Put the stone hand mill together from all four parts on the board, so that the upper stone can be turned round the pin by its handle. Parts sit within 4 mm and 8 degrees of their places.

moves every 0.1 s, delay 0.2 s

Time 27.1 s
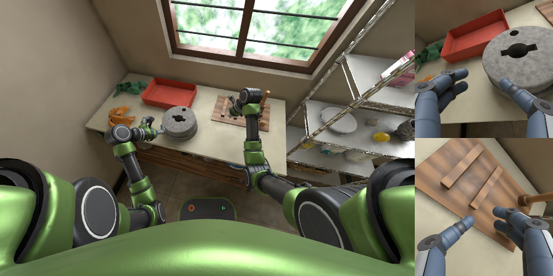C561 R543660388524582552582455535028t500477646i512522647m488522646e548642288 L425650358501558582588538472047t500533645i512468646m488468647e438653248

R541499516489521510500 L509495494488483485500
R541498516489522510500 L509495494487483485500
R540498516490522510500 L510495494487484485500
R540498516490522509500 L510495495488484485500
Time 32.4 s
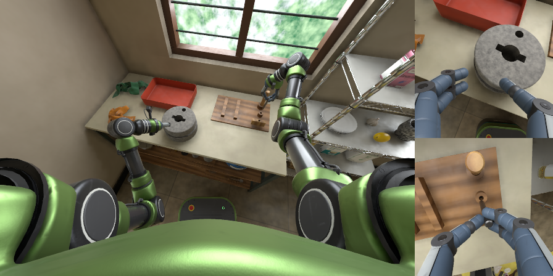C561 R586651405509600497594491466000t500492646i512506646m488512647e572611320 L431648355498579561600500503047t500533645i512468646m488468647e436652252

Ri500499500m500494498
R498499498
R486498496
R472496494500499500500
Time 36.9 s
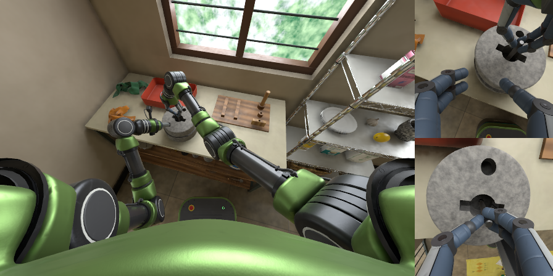C561 R449657380513599497598487487000t500492646i512506647m488511647e507613309 L431648355498579561600500503047t500533645i512468646m488468647e437652252

R501500499
R501502499
R501504499499500500500
R501506499
R501506499
R501507499
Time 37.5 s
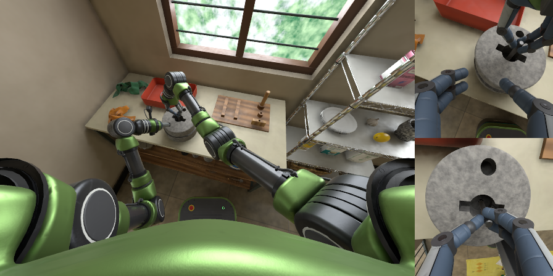C561 R449658380513599496598486487000t500492646i512506647m488511647e507613309 L431648355498579561600500503047t500533645i512468646m488468647e437652252

R501507498
R502498498
Ri500498499m500496499
R502496499
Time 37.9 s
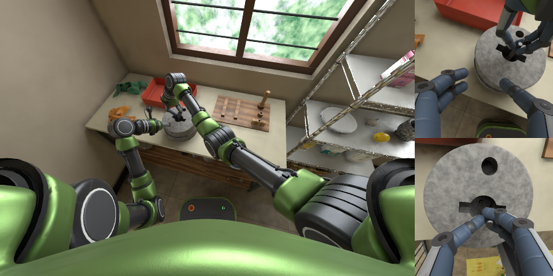C561 R449660381513599496598487487000t500493645i512506647m488511647e507613309 L431648355498579561600500503047t500533645i512468646m488468647e437652252

hold
hold
hold
R501499500
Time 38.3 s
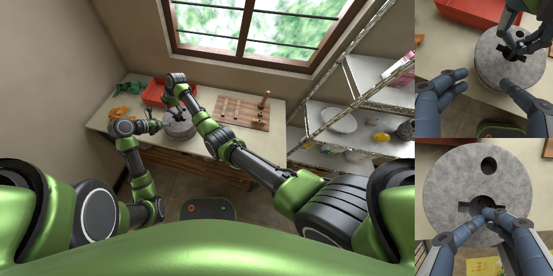C561 R449659380513599496598486487000t500493645i512506646m488511648e507613309 L431648355498579561600500503047t500533645i512468646m488468647e437652252

R501499501
R500499501
R499499499
R499499497
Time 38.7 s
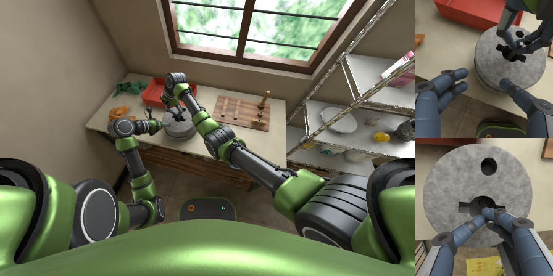C561 R449659381513599496598487487000t500493645i512506646m488511648e507612309 L431648355498579561600500503047t500533645i512468646m488468647e437652252

R500499496
R501499496
R503499496
R504499497
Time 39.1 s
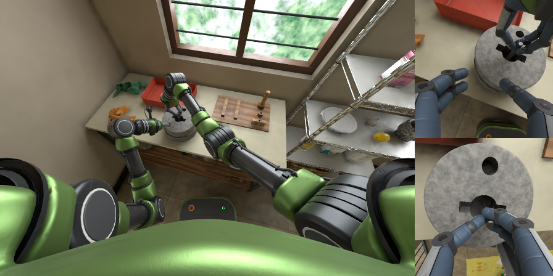C561 R449659380513599496598487487000t500493645i512506646m488511648e507613309 L431648355498579561600500503047t500533645i512468646m488468647e437652252

R504499499
R504499501
R502499502
R501499502
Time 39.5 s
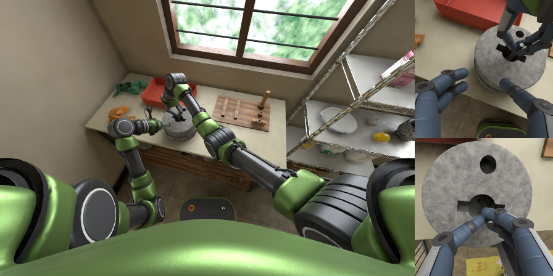C561 R449659380513599496598487487000t500493645i512506646m488511648e507613308 L431648355498579561600500503047t500533645i512468646m488468647e437652252

R499499501
hold
R500499498
R500499497
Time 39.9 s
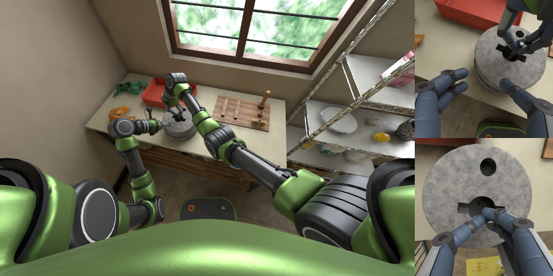C561 R449659381513599496598487487000t500493645i512506646m488511648e507613309 L431648355498579561600500503047t500533645i512468646m488468647e437652252

hold
hold
hold
hold
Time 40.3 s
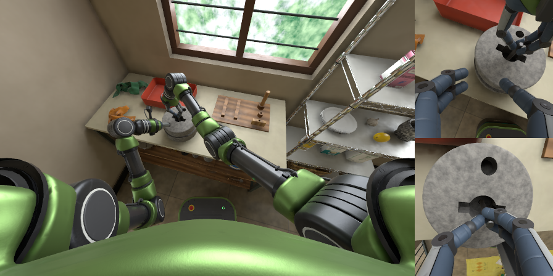C561 R449659380513599496598487487000t500493645i512506646m488511648e507613309 L431648355498579561600500503047t500533645i512468646m488468647e437652252

R501500499
R501502499
R501504499
R502506499
R502507499
R501507499
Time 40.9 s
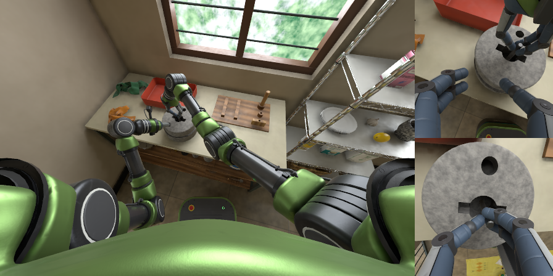C561 R449661380513599496598487487000t500493645i512506646m488511648e507613309 L431648355498579561600500503047t500533645i512468646m488468647e437652252

R501507499
R501507499
R501507498
R501507498
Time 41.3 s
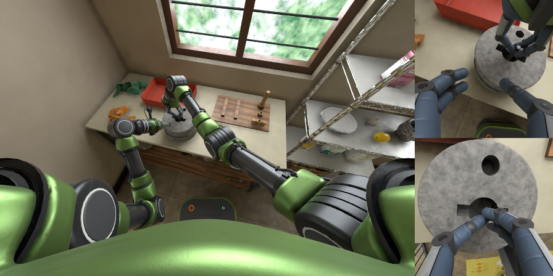C561 R449663380513599496598487487000t500493645i512506646m488511648e507613308 L431648355498579561600500503047t500533645i512468646m488468647e437652252

R501507498
R501507499
R501505499
hold
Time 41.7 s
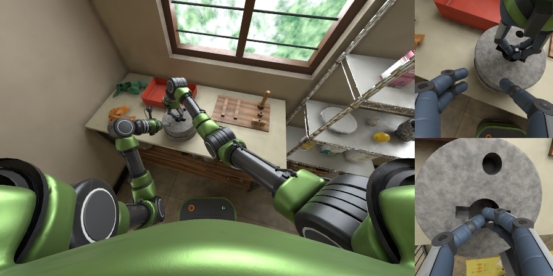C561 R449666380513599496598486487000t500493645i512506646m488511648e507614308 L431648355498579561600500503047t500533645i512468646m488468647e437652252

hold
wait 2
R501499499t500503499m500496498
Rt500499499i500502499m500498498
Rt500494500i500507500m500502499
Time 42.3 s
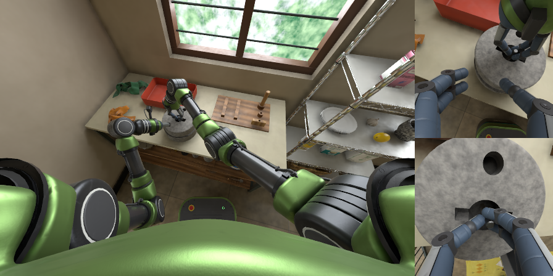C561 R449667380513599496598487487000t500493645i512506646m488511648e507614308 L431648355498579561600500503047t500533645i512468646m488468647e437652252

Rt500491500i500509500m500503499
Rt500492501i500509501m500503500
Ri500508501m500502500
Ri500503500
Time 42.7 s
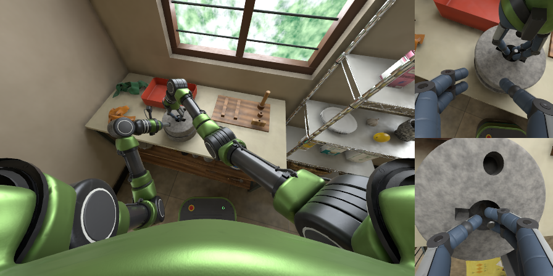C561 R449667380513599496598487487012t500485645i512514646m488514647e507614308 L431648355498579561600500503047t500533645i512468646m488468647e437652252

hold
R502495499t500494500i500505500m500506500
R504484499t500486500i500513500m500514500
R511475499t500475499i500521500m500521500
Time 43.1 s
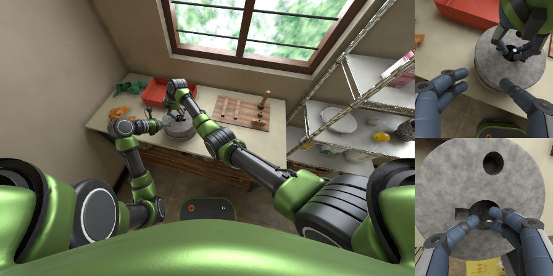C561 R449666380513599496598486487016t500483646i512517646m488516647e507614308 L431648355498579561600500503047t500533645i512468646m488468647e437652252

R527472499501501501500t500467498i500525500m500526500
R546478500501502501500t500472499i500527500m500528500
R563485501501503502500t500477500i500526500m500527500
R572492501501504502500i500518500
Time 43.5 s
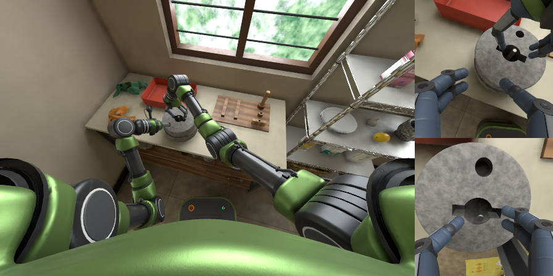C561 R455659380512599497598487486075t500451645i512543647m488543647e511617307 L432648355498579561600500503047t500533645i512468646m488468647e437652252

R576495501500504502500m500509499
R577497501500504501500
R577498501500504501500
R578499501501504501500
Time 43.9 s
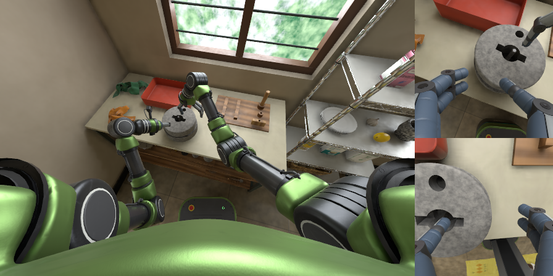C561 R477657381510599497598490482105t500438645i512560647m488560647e522626304 L431648355498579561600500503047t500533645i512468646m488468647e437652252

R578501501501504502500
R578503501501504502500
R578505502501504502500
R577506502501504502500
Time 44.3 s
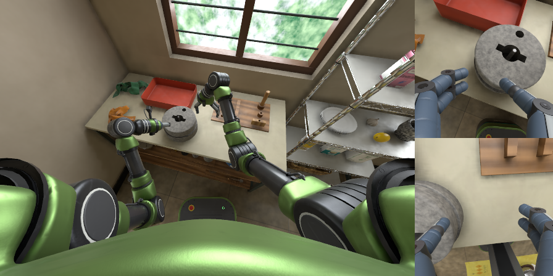C561 R503658382507600498597493477105t500438645i512560647m488561647e534632302 L431648355498579561600500503047t500533645i512468646m488468647e437652252

R577508502501504502500
R576510501500504501500
R576512501500504501500
R576513502501504501500
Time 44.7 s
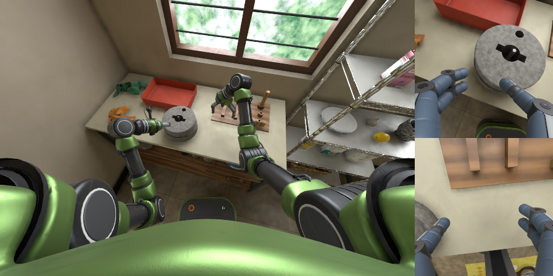C561 R523660383505600499596495474105t500438645i512560647m488561647e545635299 L431648355498579561600500503047t500533645i512468646m488468647e437652252

R575515501501504502500
R575516501501504502500
R575517501501504502500
R575517502501504502500
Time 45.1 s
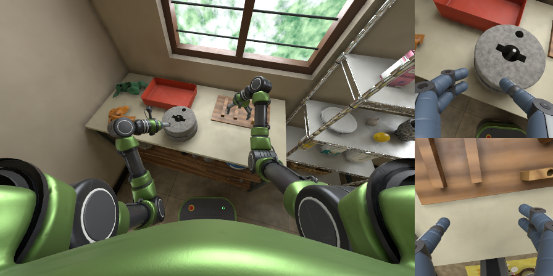C561 R549665384503600499595497469105t500438645i512560647m488561647e554636298 L431648355498579561600500503047t500533645i512468646m488468647e437652252

R573517502501504502500
R568516501
R556513500501503501500
R541509500
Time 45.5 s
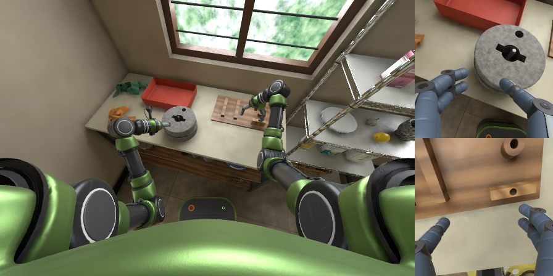C561 R568670385500600500594499466105t500438645i512560647m488561647e563635298 L431648355498579561600500503047t500533645i512468646m488468647e436652252

R524505500
hold
hold
R501499499
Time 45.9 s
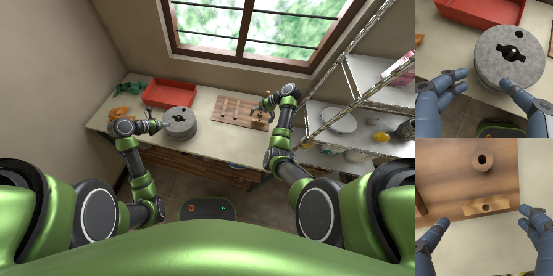C561 R579673385500600500593500464105t500438645i512560647m488561647e568634298 L431648355498579561600500503047t500533645i512468646m488468647e436652252

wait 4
R498499499
hold
hold
hold
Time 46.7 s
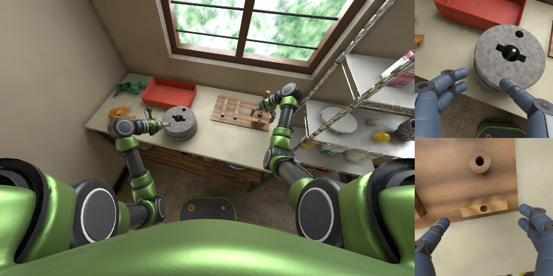C561 R579673385500600500593500464105t500438645i512560647m488561647e568634298 L431648355498579561600500503047t500533645i512468646m488468647e436652252

hold
R499506499
R498512499500501500500
R498519499
R498521499
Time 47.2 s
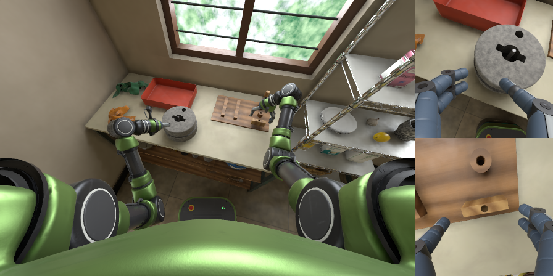C561 R578675385500600500593500464105t500438645i512560647m488561647e567634298 L431648355498579561600500503047t500533645i512468646m488468647e436652252

R499520499
R500517499
R500511499
hold
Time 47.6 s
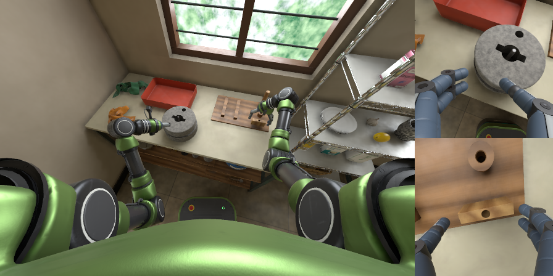C561 R578681385500600500593500463105t500438645i512560647m488561647e567635297 L431648355498579561600500503047t500533645i512468646m488468647e436652252

hold
Rt500505500i500497500m500496500
Rt500512500i500489500m500488500
Rt500512500m500488500
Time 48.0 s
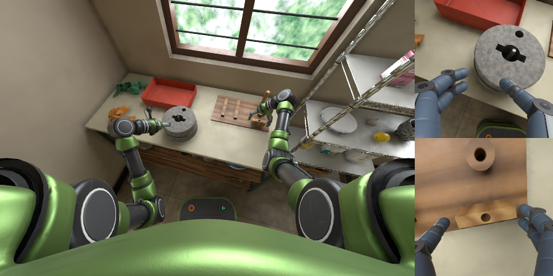C561 R578682385500600500593500463104t500439645i512560647m488560647e567635297 L431648355498579561600500503047t500533645i512468646m488468647e436652252

Rt500512500i500489500m500488500
Rt500512500i500489500m500488500
Rt500502500i500499500m500499500
Rt500505500i500495500m500499500
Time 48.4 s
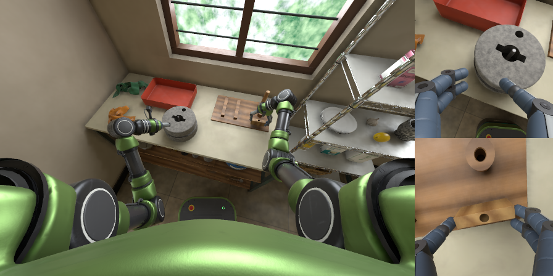C561 R578682385500600500593500463080t500451645i512551647m488545647e567635297 L431648355498579561600500503047t500533645i512468646m488468647e436652252

Rt500509500i500491500m500498500
R500498499t500511500i500489500m500495500
R500493499t500512500i500486500m500493500
R500486499i500485500m500494500
R500479499t500511499i500484500
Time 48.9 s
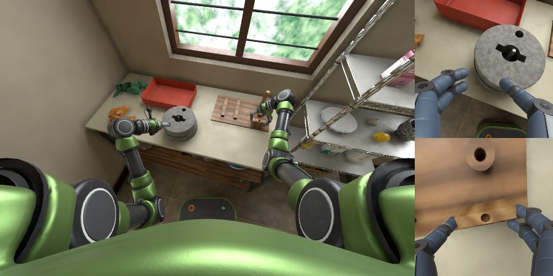C561 R578682385500600500593500463077t500453645i512553647m488542647e567635297 L431648355498579561600500503047t500533645i512468646m488468647e436652252

R499473499
R499469499
R499469499
R500473499
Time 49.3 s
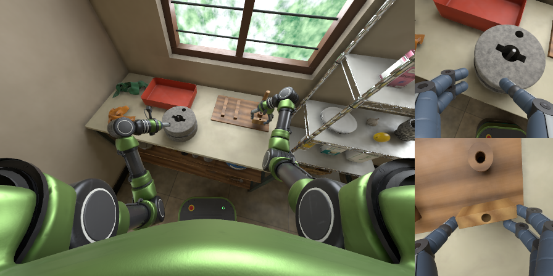C561 R578676385500600500593500463074t500454645i512553646m488537647e567634298 L431648355498579561600500503047t500533645i512468646m488468647e436652252

R500478499
R500486499
hold
hold
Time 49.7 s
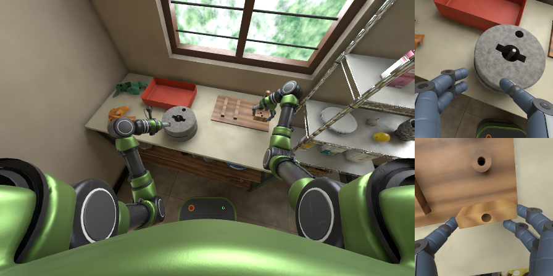C561 R578668385500600500593500463074t500454645i512553646m488537647e568633299 L431648355498579561600500503047t500533645i512468646m488468647e436652252

hold
hold
R487496499500501500500
R473494498
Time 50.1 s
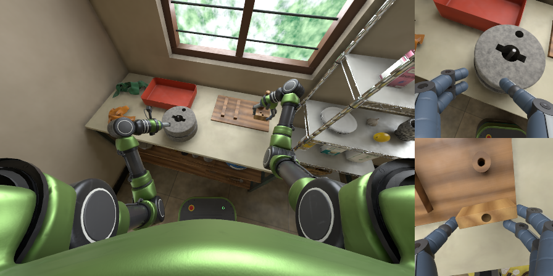C561 R578667385500600500593500463074t500454645i512553646m488537647e568633299 L431648355498579561600500503047t500533645i512468646m488468647e436652252

R455490497
R441488496500501500500
R432486496500502500500
R428486496
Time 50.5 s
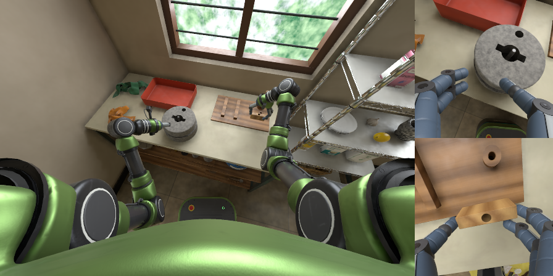C561 R565664384500600500593500462074t500454645i512553646m488537647e563635298 L431648355498579561600500503047t500533645i512468646m488468647e436652252

R427485496500502500500
R427485496500502500500
R427485496
R427485496501502500500
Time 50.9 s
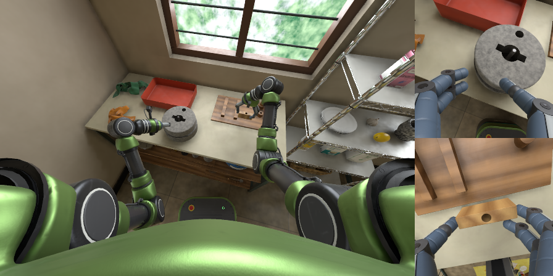C561 R543660384501600500592499460074t500454645i512553646m488537647e554637297 L431648355498579561600500503047t500533645i512468646m488468647e437652252

R427485495501502501500
R427485495
R427485496500502501500
R427485496500502500500
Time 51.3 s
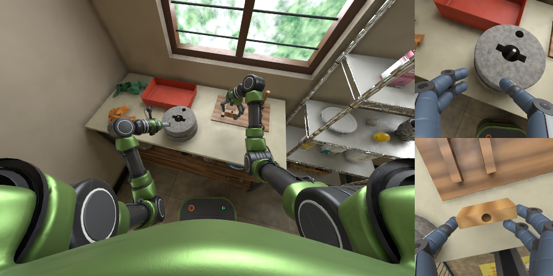C561 R521656383501600500591500459074t500454645i512553646m488537647e545637297 L431648355498579561600500503047t500533645i512468646m488468647e437652252

R427485496500502500500
R427485495500502500500
R427484496501502501500
R428485496
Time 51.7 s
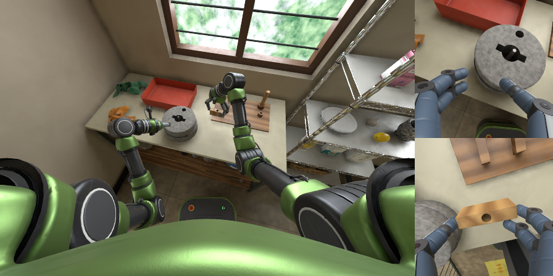C561 R499652382501600500590499457074t500454645i512553646m488537647e536634299 L431648355498579561600500503047t500533645i512468646m488468647e437652252

R428485496501502501500
R427485495
R427484496500502500500
R428485496500502500500
